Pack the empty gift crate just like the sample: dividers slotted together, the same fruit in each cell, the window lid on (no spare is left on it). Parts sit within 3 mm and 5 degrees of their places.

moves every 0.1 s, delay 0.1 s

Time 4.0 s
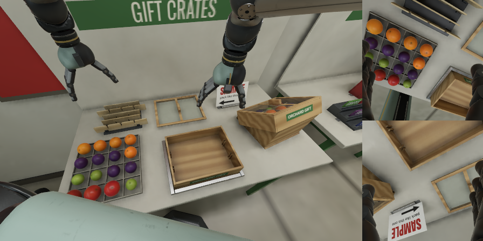C550 R535585344500600501402500520126t500425645i523574647m500574647r477574647e584498287 L420580357500600499578501563126t500576645i523426647m500426647r477426647e392496288

L499500490500468500500e497500495
L499500490500469500500e497501496
L499500490500469500500e497501496
L499500491500471500500e497500497
L499500492500473500500e497500497
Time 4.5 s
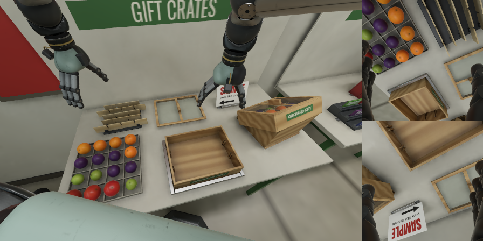C550 R535585344500600501402500520126t500425645i523574647m500574647r477574647e584498287 L418580353500600500528500596126t500576645i523426647m500426647r477426647e389497284

L500500492500475500500e498501498
L500499493500478500500e498501498
L500499494500482500500e499500499
L500500494500485500500e500500499
L501500495500488500500
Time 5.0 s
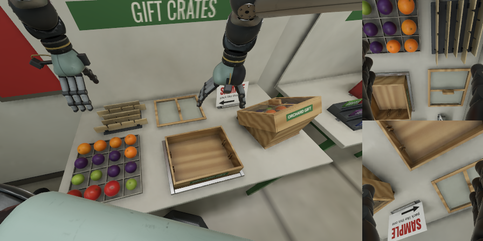C550 R535585344500600501402500520126t500425645i523574647m500574647r477574647e584498287 L418581349500600500486500599126t500576645i523426647m500426647r477426647e386497282

L501499496500492500500
L501499498500495500500
hold
hold
L501499498
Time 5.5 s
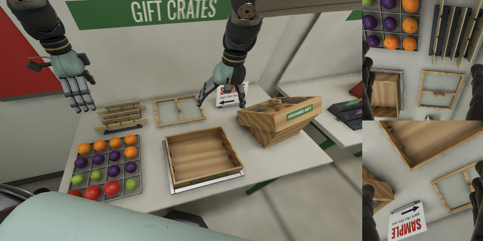C550 R535585344500600501402500520126t500425645i523574647m500574647r477574647e584498287 L418581349500600500475500597126t500576645i523426647m500426647r477426647e386498281

hold
hold
hold
L501498498
L502498497
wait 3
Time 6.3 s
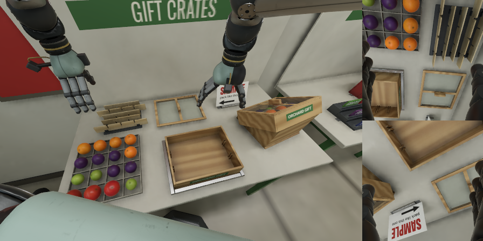C550 R535585344500600501402500520126t500425645i523574647m500574647r477574647e584498287 L418580348500600500475500597126t500576645i523426647m500426647r477426647e386498281

R505498500499496500500 L501502500t500497500i500503500m500503500r500503500e504497503
R510498503499492500500 L501505501t500493500i500507500m500507500r500507500e505496504
R516497505498488501500 L501507501t500490500i500509500m500509500r500509500e504499505
R519496506497485501500 L501507501500500500500t500489500i500510500m500510500r500510500
R521496507497483500500 L501507501t500490500i500510500m500510500r500510500
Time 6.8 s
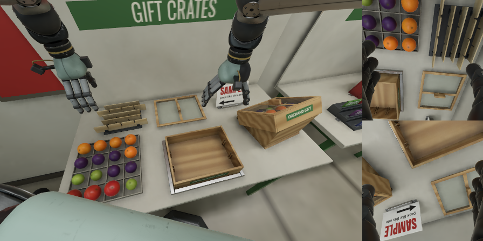C550 R540584346499600498400499506126t500425645i523574647m500574647r477574647e584497286 L418583349500600500475500597115t500568645i523434647m500434647r477434647e387497282

R521495508497482500500 L501507502499500500500t500492500i500511500m500511500r500511500
R521495508496482500500 L501510502t500494500i500511500m500511500r500511500
R521496508496482499500 L502513503t500495500i500511500m500511500r500511500
R521496507497482499500 L502514504500500499500t500494500i500511500m500511500r500511500
R521496507497482499500 L501514504499500499500t500493499i500511500m500511500r500511500
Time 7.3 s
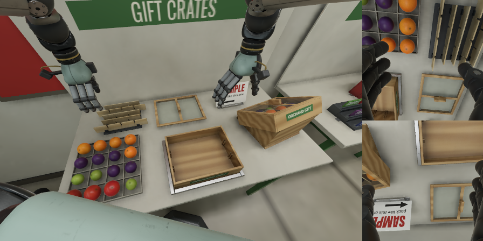C550 R551582351502600491404499472126t500425645i523574647m500574647r477574647e580495286 L419589351500600498475502597089t500557646i523451647m500451647r477451647e387499285

R521496507497482498500 L501514503t500491499i500511500m500511500r500511500
R522496508497482498500 L502515504t500491500i500512500m500512500r500512500
R521495507497483498500e483504507 L502515504500500500500t500490500i500512500m500512500r500512500
R521496507498483498500e485505508 L501515504499500500500t500490500i500512500m500512500r500512500
R521497507498482498500e488509511 L502515504t500490500i500512500m500512500r500512500
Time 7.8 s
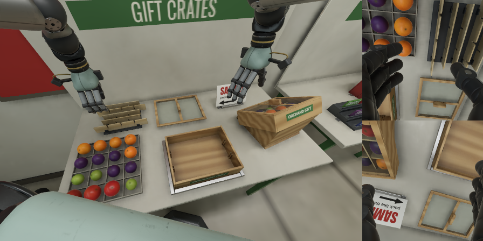C550 R563580356509599487419499441126t500425645i523574647m500574647r477574647e571495288 L419598354501600497476504597060t500546645i523468647m500468647r477468647e388502290

R521496507498482497500e490514514 L502515504t500490500i500507500m500507500r500507500
R521496507498482497500e492516515 L502515504499500500500t500489500i500506500m500506500r500506500
R521497506498482497500e495516515 L502515504t500489500i500504500m500504500r500504500
R521497506498482497500e496513511 L501515504t500488500
R521497505499482497500e498508508 L501516504500500499500t500497500
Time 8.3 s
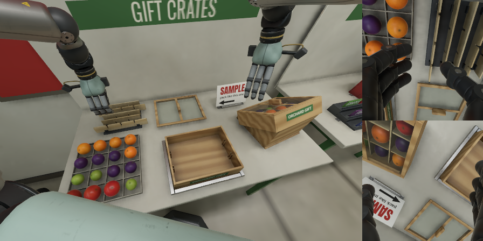C550 R574578360518598487444500417126t500425645i523574647m500574647r477574647e568501293 L419607357501600495476505597035t500531645i523478647m500478647r477478647e389505296

R520497505499482496500e501506503 L502515504t500491497i500506498m500506498r500506498
R521496505499482496500e502505502 L502515504499500500500t500498500i500501500m500501500r500501500
R522496506499482496500e503505502 L502515504t500495500
R522496507499482496500e504505502 L502515504t500493498i500502499m500502499r500502499
R521496507499482497500e504505503 L501514504500499499500t500499500i500499500m500499500r500499500
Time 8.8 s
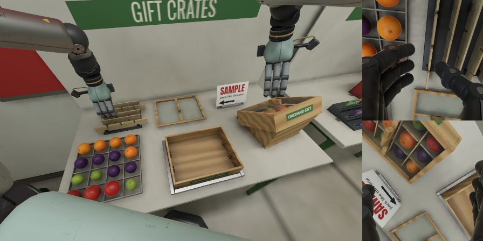C550 R586576365528596493475501403126t500425645i523574647m500574647r477574647e570503294 L420617360501600493476507597025t500524645i523481647m500481647r477481647e391509302

R520495507499483497500e504504502 L501514503t500499500
R521495506500483496500e507500499 L501514503499500500500
R521496506500482496500e510497495 L501513504t500500501
R522497506501482496500e513496494 L502513504
R522496506501482496500e515496493 L502513504500500500500i500499500m500499500r500499500
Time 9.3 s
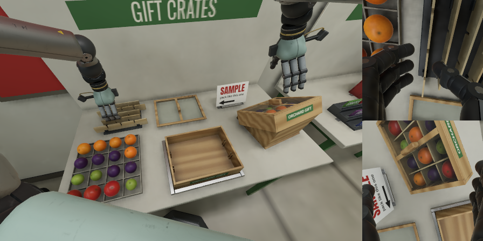C550 R597574370536593503509500400126t500425645i523574647m500574647r477574647e575502293 L420625363502600492475509596024t500522645i523481646m500481646r477481646e393513307

R521496505501482497500 L501510502
R520496506501482497500 L501507501
R521496506502482497500 L501505501
R521496506502482497500e525504492 L501505501
R522496505502482497500e530509493 L501505500500500500500
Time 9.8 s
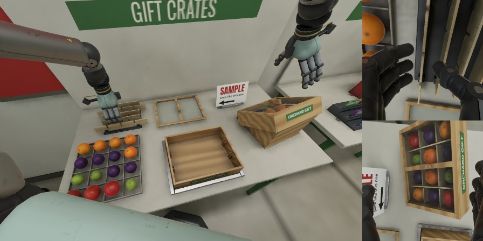C550 R609572374538591518543500410126t500425645i523574647m500574647r477574647e585498287 L420630364502600491475509596024t500522645i523480646m500480646r477480646e395516310

R523497506502483497500e530510491 L501505500
R521496506503483498500e527508492 L501502500
R518497505503484498500e524507491
R514497503502488498500e519508494
R510497502501492499500e512508498
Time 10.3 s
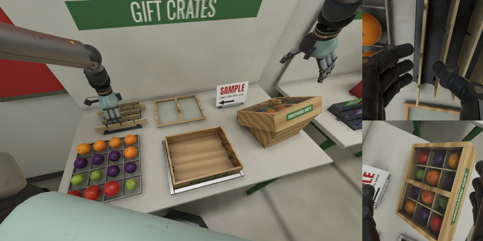C550 R619570378535588533569500427126t500425645i523574647m500574647r477574647e600502281 L420632365502600491475509596024t500522645i523480646m500480646r477480646e395518311

R505499500501496499500
hold
R500499499
hold
L500498499t500499500i500501500m500501500r500501500
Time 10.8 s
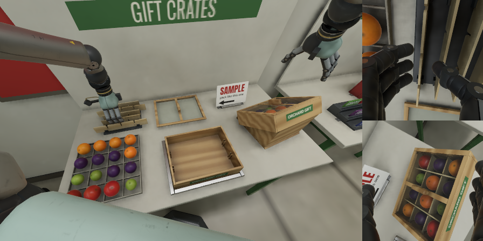C550 R621570379534587536572500431126t500425645i523574647m500574647r477574647e604503280 L420632365502600491475509596024t500522645i523480646m500480646r477480646e395518311

L501491499t500497499
L501483498t500499500
L501474494
L502468489501500500500
L504468483502501501500
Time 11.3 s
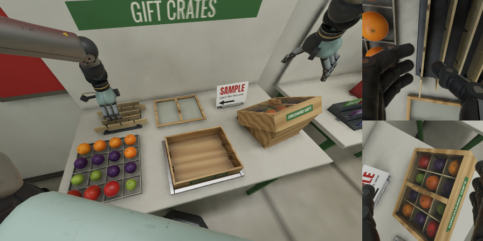C550 R621570379534587536572500431126t500425645i523574647m500574647r477574647e604503279 L421624364502600492475509597022t500521645i523481646m500481646r477481646e395514308

L505470478503501501500
L505472476504501501500
L505475476504501502500
L504480480
L503486486501500501500e494498491
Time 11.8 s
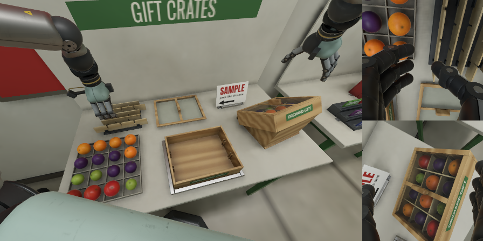C550 R621570379534587536572500431126t500425645i523574647m500574647r477574647e604503280 L423609353500600499477501597023t500521645i523481646m500481646r477481646e388506296

L502493493e497501497
hold
L500499499
hold
hold
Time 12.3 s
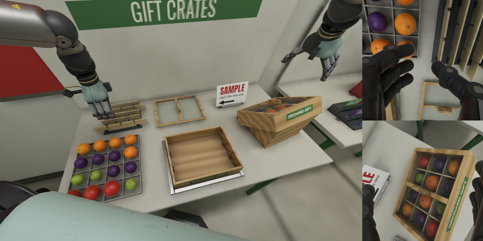C550 R621570379534587535572500431126t500425645i523574647m500574647r477574647e604503280 L424606350499600499477501597023t500521645i523481646m500481646r477481646e386505292

hold
L498498499
L496498499501499500500
L493497499502498500500
L490496499501497500500
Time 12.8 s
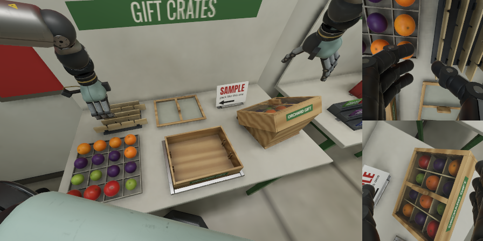C550 R621570379534587536572500431126t500425645i523574647m500574647r477574647e604503280 L422606350499600500476500597023t500521645i523481646m500481646r477481646e385505292

L488495499501496500500e497498494
L487495498502496500500e496498492
L486495498502496500500e493500490
L483494497502495500500e493501490
L481494497502494499500e493501488
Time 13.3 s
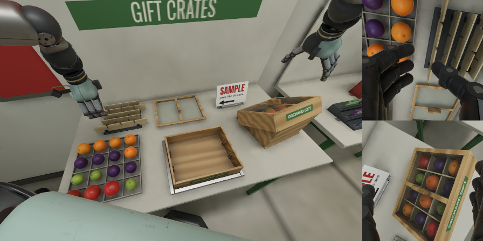C550 R621570379534587536572500431126t500425645i523574647m500574647r477574647e604503280 L415604350500600503469497595023t500521645i523481646m500481646r477481646e381506287

L481495496502493499500e492502487
L480495495503493499500e491503487
L479496495503493499500e490504486
L479497493502493499500
L479498492502493498500
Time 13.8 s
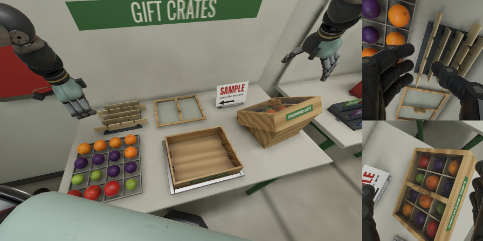C550 R621570379534587536572500431126t500425645i523574647m500574647r477574647e604503280 L404602349502600507456494590023t500521645i523481646m500481646r477481646e375508278

L481500492502493497500
L482502492502493497500e490510486
L483503491501493497500e491510486
L486505490501493497500e490513487
L488507490501493496500e488517487
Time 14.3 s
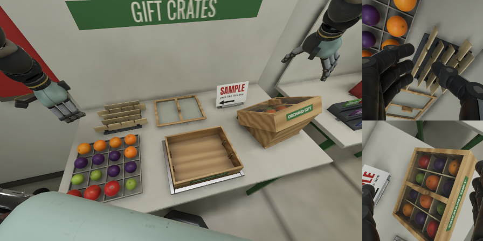C550 R621570379534587536572500431126t500425645i523574647m500574647r477574647e604503280 L394603345507599511444495583023t500521645i523481646m500481646r477481646e368514268

L491509491501494495500e488520488
L494511492501495495500e490522492
L497512492500495495500e490524493
L500513493500496495500e491525495
L504514495500497495500e492526499
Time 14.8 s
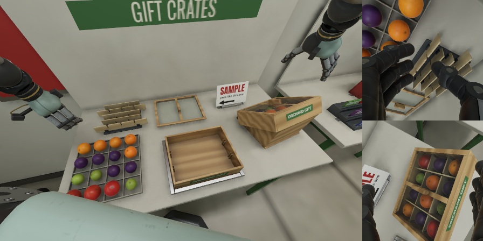C550 R621570380534587536572500431126t500425645i523574647m500574647r477574647e604503280 L390609341515598513435500576023t500521645i523481646m500481646r477481646e362525260

L508514496500498495500e493526501
L511514498500499495500e494527503
L513513499500500495500e496526506
L516512501499501495500e497526510
L518511503499502496500e497526512
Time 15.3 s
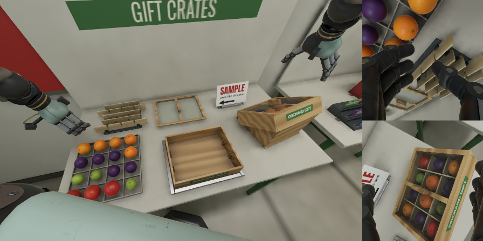C550 R621570380534587536572500431126t500425645i523574647m500574647r477574647e604503280 L396617340525596513434506575023t500521645i523481646m500481646r477481646e359538260

L518509505500502497500e499522513
L517505507501502497500e500519513
R501499498 L516502508501503498500e501516515
L516499510502503498500e502513516
L517499510502503499500e503511518
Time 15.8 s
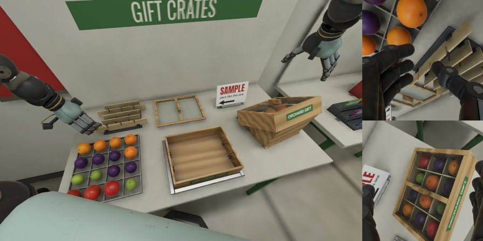C550 R621570379534587536572500431126t500425645i523574647m500574647r477574647e604503280 L405621345531594512438510578023t500521645i523481646m500481646r477481646e358549266

L522499509501504499500
L529500508501506499500
L533500506500507500500
Re499501501 L533499504500508501500e509501526
L532498503501509502500e510495524
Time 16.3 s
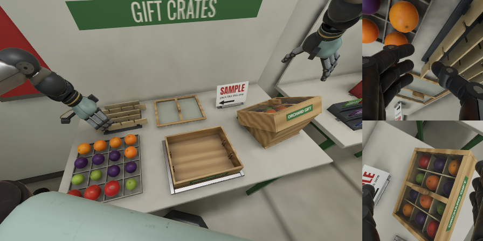C550 R621570379534587536572500431126t500425645i523574647m500574647r477574647e604503280 L419622349533594510447510584023t500521645i523481646m500481646r477481646e361554276

L534495503501510502500e511491527
L533494501501510504500e514490529
L526494500501508505500e512488524
L520494499501507505500e511485520
L516493500501507505500e511485519
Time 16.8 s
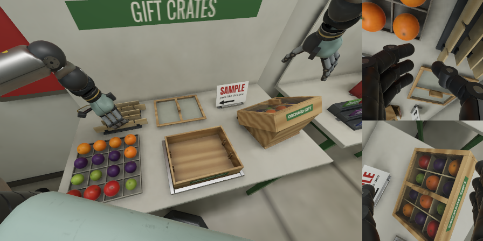C550 R621570379534587536572500431126t500425645i523574647m500574647r477574647e604503280 L433620351528596507460505592023t500521645i523481646m500481646r477481646e366550289

L513493499502506505500e513484517
L509493499502505506500e511483514
L506492500502505507500e511481513
L504492500502504507500e511480511
L502492500502503506500e511481509
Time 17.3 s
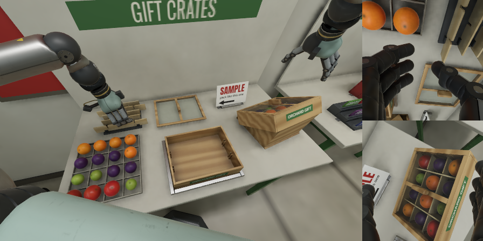C550 R621570379534587536572500431126t500425645i523574647m500574647r477574647e604503280 L438616351518598507470499595023t500521645i523481646m500481646r477481646e372541296

L499492500502503506500e510481507
L498492500502502506500e509482506
L497492500502502506500e509483505
L496492499502502506500e508483503
L496493499502501505500e507486502
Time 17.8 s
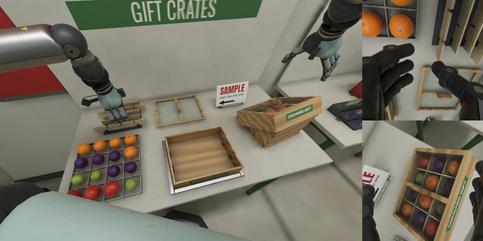C550 R621570379534587536572500431126t500425645i523574647m500574647r477574647e604503280 L437613352507599510475492597023t500521645i523481646m500481646r477481646e376531299

L496493500501500504500e507488503
L495494500501500504500e506489502
L496495500501500503500e506490502
L497496499501500503500e505492502
L497496499e504493501
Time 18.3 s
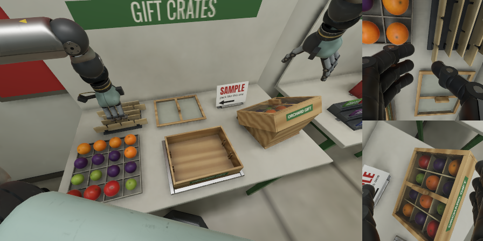C550 R621570379534587536572500431126t500425645i523574647m500574647r477574647e604503280 L434610352500599512476488596023t500521645i523481646m500481646r477481646e378525299

L498497499501500501500
L500497499501500501500
L500499498
hold
hold
hold
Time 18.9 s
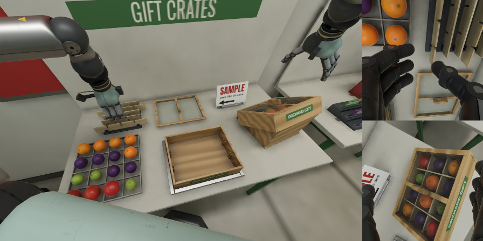C550 R621570379534587536572500431126t500425645i523574647m500574647r477574647e604503280 L433609352498599513477487596023t500521645i523481646m500481646r477481646e379523298

R501504488499499502500t500502500i500498500m500498500r500498500 L496507503498500500500t500501500
R501509476497497504500t500506500i500494500m500494500r500494500 L491517508495500499500
R502514463495496505500t500509500i500491500m500491500r500491500 L486527514492500498500
R503518454493495506500t500510500i500490500m500490500r500490500 L482534518491499498500
R503520450492494506500t500510500i500490500m500490500r500490500 L480537519491499498500
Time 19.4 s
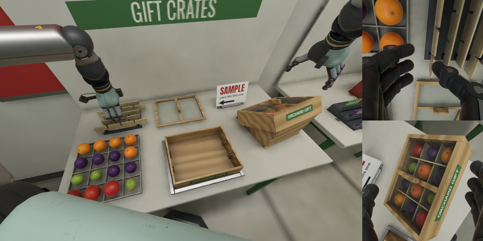C550 R621575368528591532575500434116t500432645i523566647m500566647r477566647e611503273 L429618357500600504476496597023t500522645i523481646m500481646r477481646e380526301

R502521449492494506500t500508500i500490500m500490500r500490500 L481534517491500499500
R502521448492494507500t500506499i500489499m500489499r500489499 L485526513493500499500e512515518
R502521447491494507500t500506499i500489499m500489499r500489499 L490518509496499499500
R502520448491495506500t500506500i500489500m500489500r500489500e519511473 L495508503
R502521448491495506500t500508499i500489500m500489500r500489500e517512474 L498502500500500500500
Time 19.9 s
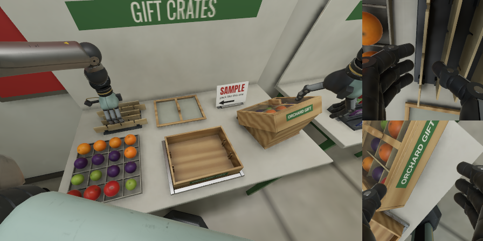C550 R622587340514597521582500443089t500443645i523550646m500550646r477550646e627509255 L420633364503600490475510596023t500522645i523481646m500481646r477481646e386533310

R502521448491494506500t500509499i500489500m500489500r500489500e517515475
R502521450491494505500t500510500i500489500m500489500r500489500e516517476
R501521451491495505500t500510500i500489500m500489500r500489500e514518477
R501519454491495505500t500510500i500488500m500488500r500488500e512518479 L500499499
R501514465493496504500t500510500i500488500m500488500r500488500e508513485
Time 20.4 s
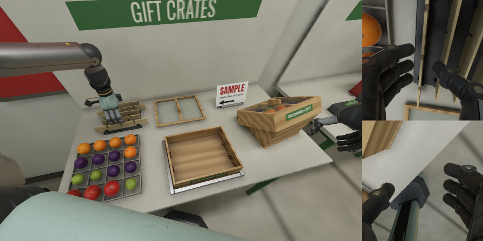C550 R623599313502600506588501452061t500454645i523534646m500534647r477534647e637518239 L420633365503600491475510596023t500522645i523481646m500481646r477481646e386533311

R501509476495497502500t500510500i500495500m500495500r500495500e504506491
R500504487t500511500i500495500m500495500r500495500
Rt500512500
R499499499t500508500i500500501m500500501r500500501
Rt500508498i500495499m500495499r500495499
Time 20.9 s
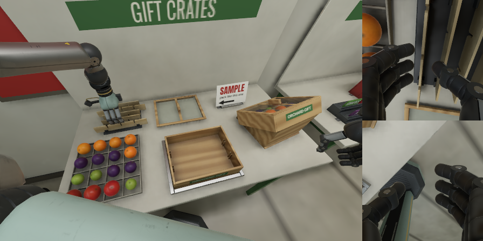C550 R623603304500600500590500456037t500469645i523524647m500524647r477524647e640522233 L420633365502600491475510596023t500522645i523481646m500481646r477481646e386533311

Rt500501500i500499500m500499500r500499500
Rt500503500
Rt500507499i500497499m500497499r500497499
Rt500517495i500491498m500491498r500491498 L499499499
Rt500501500i500501500m500501500r500501500
hold
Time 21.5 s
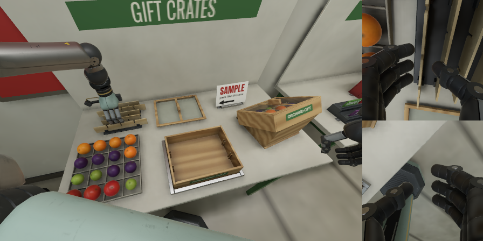C550 R623603304500600500590500456019t500481643i523518645m500518645r477518645e639522234 L420633365502600491475510596023t500522645i523481646m500481646r477481646e386533311

R500499498
hold
L500503499t500496500i500503500m500503500r500503500
L500508497500501500500t500495500i500504500m500504500r500504500
L500512497t500495500i500505500m500505500r500505500
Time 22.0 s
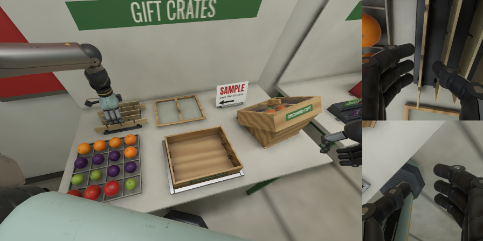C550 R623603304500600500590500455029t500476644i523523646m500523646r477523646e639522233 L420634365502600491475510596021t500520645i523482646m500482646r477482646e386534311

L500514497500501501500t500495500i500505500m500505500r500505500e502511505
L500513498t500495500i500505500m500505500r500505500e502512505
L499511498t500495500i500505500m500505500r500505500e502509504
L499507498t500495500i500505500m500505500r500505500
L500503499t500495500i500505500m500505500r500505500
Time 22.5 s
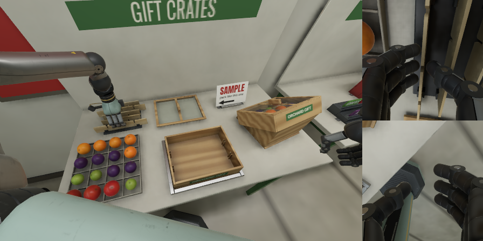C550 R623603304500600500590500455029t500476644i523523646m500523646r477523646e639522233 L420641364501600490476510597007t500513645i523489647m500489647r477489647e386538312

L500501499t500495500i500505500m500505500r500505500
Lt500499500i500505500m500505500r500505500
Lt500494498i500502499m500502499r500502499
Lt500488494i500505497m500504497r500504497
L500500497t500483491i500506496m500506496r500506496
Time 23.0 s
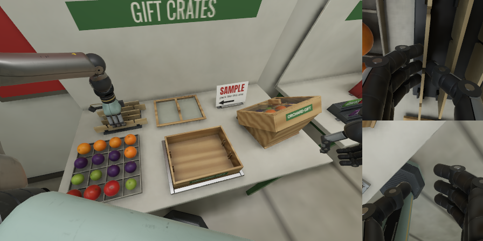C550 R623603304500600500590500455029t500476644i523523646m500523646r477523646e639522234 L420642364501600491476509597001t500511646i523493647m500493647r477493647e386539313

L501500493
L503499488i500508497m500508497r500508497
L504499482t500486493i500509497
L504499481
L503499485
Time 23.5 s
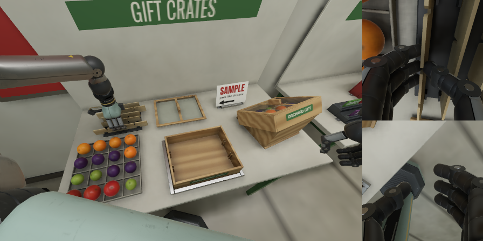C550 R623603304500600500590500455029t500476644i523523646m500523646r477523646e639522233 L421642358501600491476509597000t500509644i523492647m500493646r477493646e383539310

L502499491
L500498498
L499493501
L499486501
L500475499
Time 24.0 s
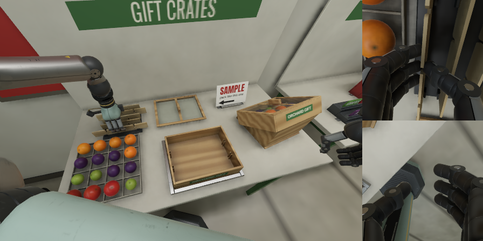C550 R623603304500600500590500455029t500476644i523523646m500523646r477523646e639522233 L422640356501600491476510597000t500509644i523492647m500493646r477493646e382539308

L500462499e500483495
L506458497e504478497
L518460494e509479502
L531472490499500501500
L543487488
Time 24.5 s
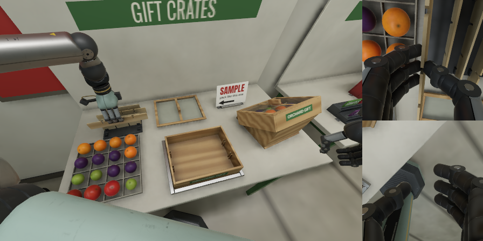C550 R623603304500600500590500456029t500476644i523523646m500523646r477523646e640522234 L427621355501600491476509597000t500509644i523492647m500493646r477493646e382531306

L549497486
L550500486499500500500
L550500485e530492520
L550500484499501500500
L549499485t500486494i500510496
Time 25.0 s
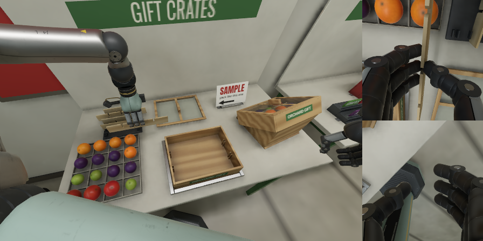C550 R623603304500600500590500455029t500476644i523523646m500523646r477523646e639522233 L454620348500599490476510597000t500509644i523492647m500493646r477493646e394526315

R499499499 L550499486499500500500e539490518
L550499486e542490517
L549499485500500500500e541496516
L549500485500500500500e542498514
L549499485499500500500e544499512
